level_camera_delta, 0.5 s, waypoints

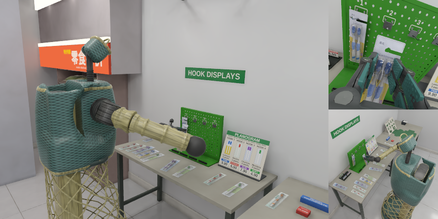R 154 570 1852, 70 28 65, 68 0 -73, 34. Base. Camera 798, 0 21 98, 100 -2 0

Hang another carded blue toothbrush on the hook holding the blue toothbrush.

R466481615522500474497 B500500500
